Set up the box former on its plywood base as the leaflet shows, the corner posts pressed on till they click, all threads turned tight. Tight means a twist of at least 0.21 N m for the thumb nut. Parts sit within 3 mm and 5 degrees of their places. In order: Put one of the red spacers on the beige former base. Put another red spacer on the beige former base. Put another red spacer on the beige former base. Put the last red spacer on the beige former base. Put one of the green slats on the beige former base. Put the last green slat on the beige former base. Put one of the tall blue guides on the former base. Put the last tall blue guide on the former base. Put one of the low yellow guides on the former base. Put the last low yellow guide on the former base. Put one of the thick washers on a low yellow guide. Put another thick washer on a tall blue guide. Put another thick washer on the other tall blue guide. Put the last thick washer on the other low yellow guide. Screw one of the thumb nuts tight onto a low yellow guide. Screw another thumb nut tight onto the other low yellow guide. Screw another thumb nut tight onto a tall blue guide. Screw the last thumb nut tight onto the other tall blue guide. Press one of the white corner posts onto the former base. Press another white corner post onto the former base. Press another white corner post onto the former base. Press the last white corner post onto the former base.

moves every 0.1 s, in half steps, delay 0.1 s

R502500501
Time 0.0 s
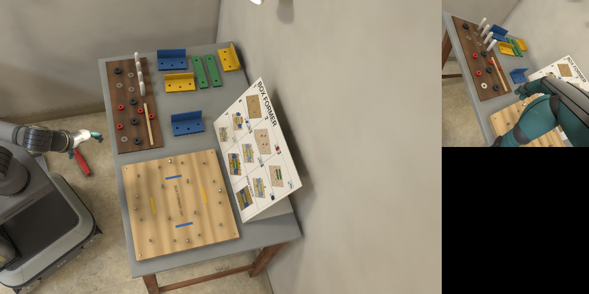C561 R418793404500600500574500567081t513490603i520589604m505590605e334778409

hold
Ri501500500
Rm501500500
Ri502500500m502500500
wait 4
R502500504i500499500
R507498519500494500500t500506501i500491501m500494500
R512500539500488500500t500511501i500486501m500488500
R518520570500480500500t500512501i500486501m500488500
R525546596500474500500t500512500i500488500m500488500
R530572617500468500500t500511500i500496500m500488500
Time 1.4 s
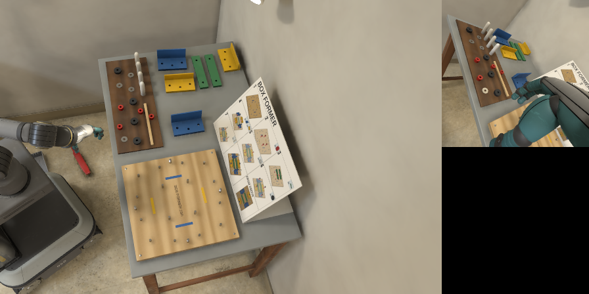C561 R420795412500600500569500573060t513502605i520573606m505577605e335778410

R534590629500464500500t500505500i500497500m500495500
R535600634500462500500t500505500i500497500m500495500
R535606634500462500500t500510499i500494499m500496499
R534610633500462500500t500501500i500499500m500498500
R533612628500464500500t500508499i500496499m500495499
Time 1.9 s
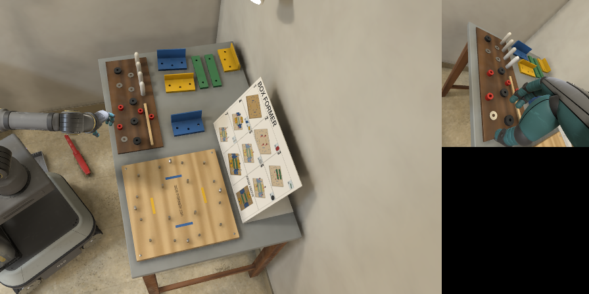C561 R427813437500600499549501587041t513513604i520567605m505567605e340779413

R530608617501466498500t500498500i500501500m500500501
R526600602501472498500t500498500m500501500
R519588575503478499500
R512574554502486501500m500501500
R507550529500492500500
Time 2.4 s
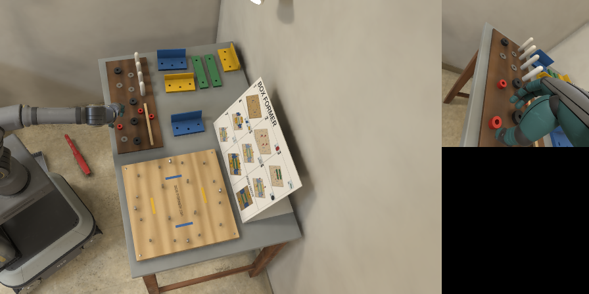C561 R432832455500600500533500595044t513511604i520567605m505568605e349781416

hold
hold
hold
hold
hold
R499518497t500506500i500495500m500494500
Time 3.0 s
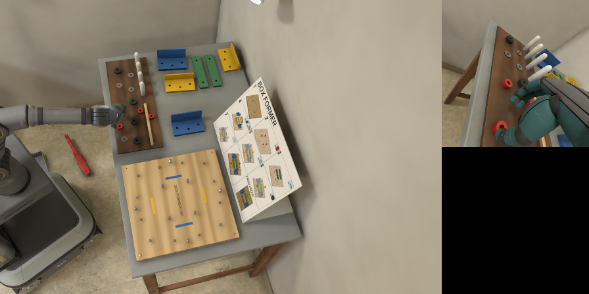C561 R432835457500600500531500595044t513511604i520567605m505568605e350782417

R496534495t500511500i500489500m500489500
R496546495t500512500i500488500m500488500
R498544496t500511500i500489500m500489500
R498532499t500503500i500495500m500495500
Rt500503500i500496500m500496500
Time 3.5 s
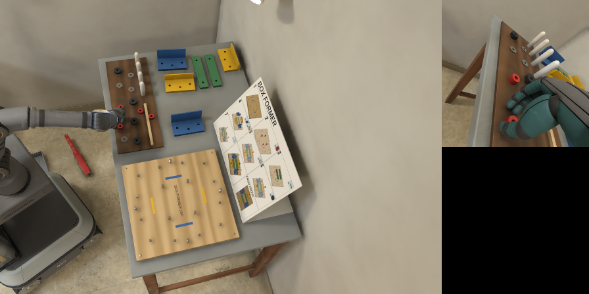C561 R431842456500600500531500595017t513524604i520553605m505554605e350782417

Rt500503500
Rt500503499m500498499
Rt501509498i499495499m500495498
Rt502513496i499493498m500493497
hold
Rt500508497i499494498m500494498
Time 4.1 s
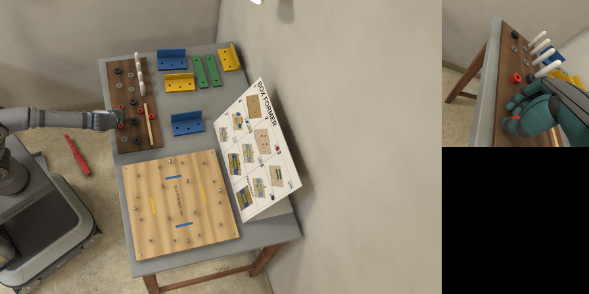C561 R431842457500600500531500595004t514532602i519549605m505548603e350782417

Rt499493503i501504501m500505502
Ri501506502
R502502497t499489503i501510502m500509502
R501482498t499483502i501517502m500512501
R503460499500496500500t499475501i501524501m500519501
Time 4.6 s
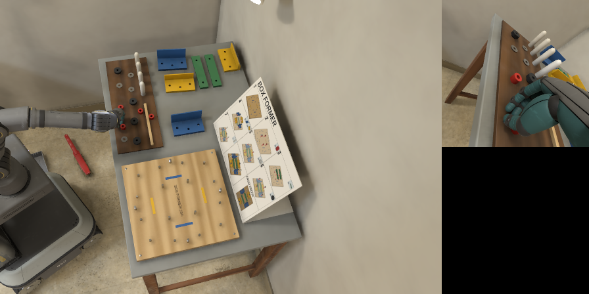C561 R431842456500600500531500595008t513531603i519551604m505552605e350782417

R509446497500484500500t500475500i501524499m500516500
R518446491500470500500t500489500i500509499m500508500
R526466486500460500500t500499500i500498500
R529486486500456500500
R521496490502466501500t500503500i500495500
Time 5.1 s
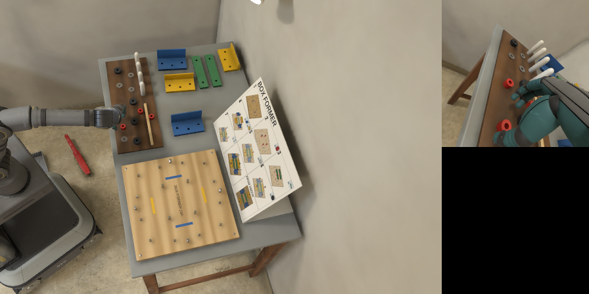C561 R433834456500600500520500598050t513508604i520572605m505569605e354783417

R513500494
hold
hold
hold
hold
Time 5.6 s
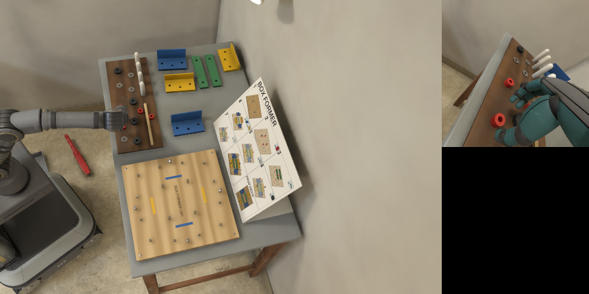C561 R436834454500600501505500600045t513511604i520567605m505568605e360786417

R500516500498500499500t500505500i500495500m500495500
R500532500t500511500i500489500m500489500
R500542500t500511500i500488500m500488500
R500542500t500511500i500489500m500488500
R500530500t500501500i499500500m500499500
Rt501506499i499498500m500497499
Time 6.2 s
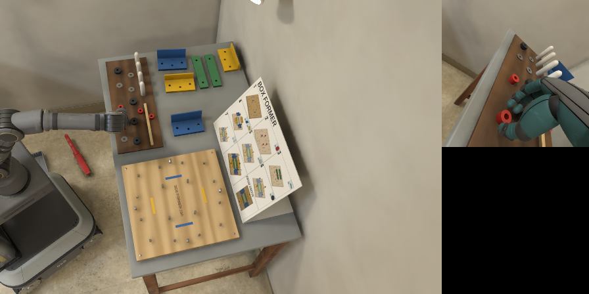C561 R436840454500600500505500600019t513522605i520554605m505555605e361786417

Rt500503500i500497500m500497500
Rt500504500
Rt500501500i500499500m500499500
Rt500506498i499499499m500499499
Rt501511497i499497499m500497498
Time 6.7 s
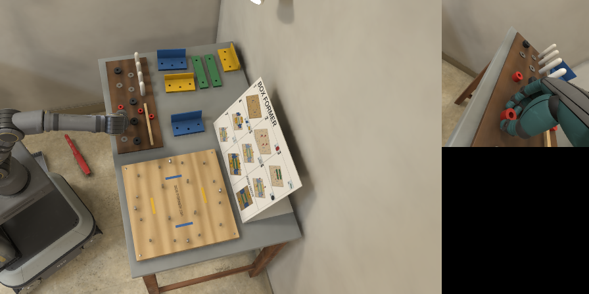C561 R436841454500600500505500600016t513525605i520553605m505553605e361786417

Rt501512496i499495498m500495498
Rt501511497i499493499m500494498
Ri499493498
R500496500
R500478500
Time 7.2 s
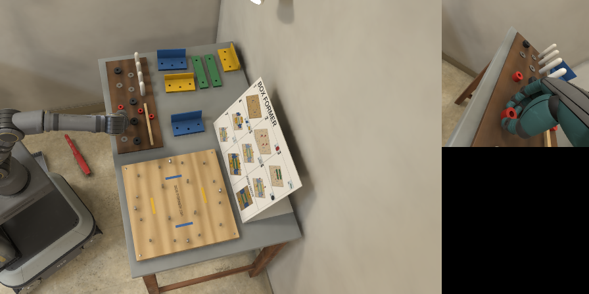C561 R436841454500600500505500600013t513527604i520553605m506552605e361786417

R499460504
R500448522
R499448540500502500500
R499460552
R498474554
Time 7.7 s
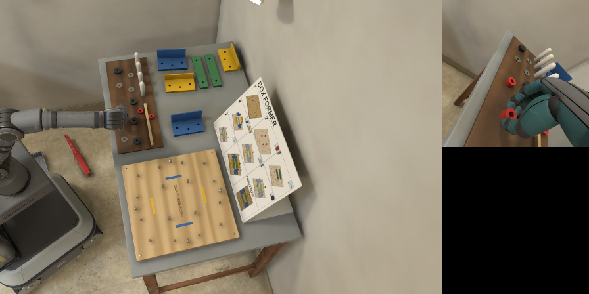C561 R436835456500600500505500600013t513527604i520552605m506552605e360786418

R498488539
hold
R501498510
hold
hold
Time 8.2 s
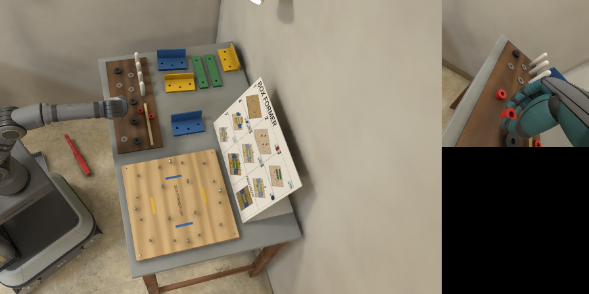C561 R435831463500600500506500600013t513527604i520552605m506552605e361787420

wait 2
R500494500e498492499
R500482500e498482499
R500466500e498466499
R501450498e500454500
R501434498e500446500
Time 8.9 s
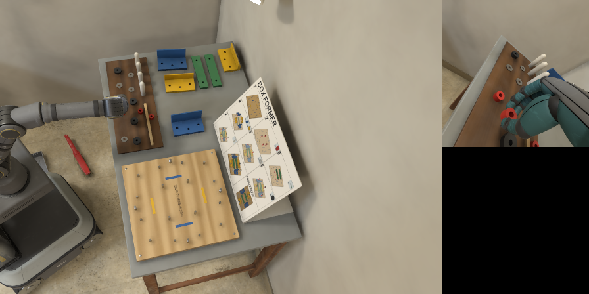C561 R435828464500600500506500600013t513527604i520552605m506552605e361783420

R501432498e500442500
R500434500e500440500
R500436500e500440500
R502440501e500440500
R502436501e500440500
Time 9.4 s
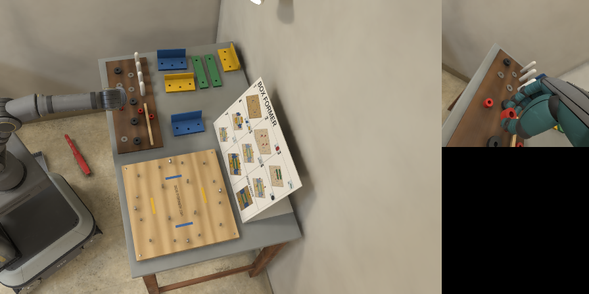C561 R435817463500600500506500600013t513527604i520552605m506552605e361774420

R502438501e500440500
R500438500e500440500
R500440500e498440499
R500442500e498440499
R500442500e500440500
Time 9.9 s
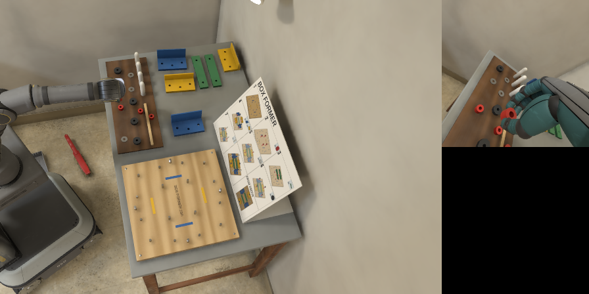C561 R435804464500600500506500600013t513527604i520552605m506552605e361760420

R500442500e500440500
R500442500e500440500
R500446500e500440500
R500454500e500442500
R500470500e500458500
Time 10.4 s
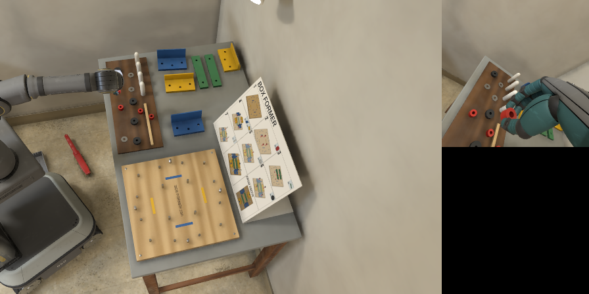C561 R435794464500600500506500600013t513527604i520552605m506552605e361749420

hold
hold
hold
hold
B500499499
B502493493
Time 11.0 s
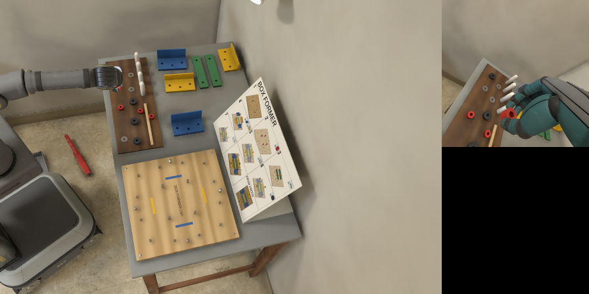C561 R435791464500600500506500600013t513527604i520552605m506552605e361746420

R503498499 B505482482
B509469469
B511457457
B513447447
B515440440
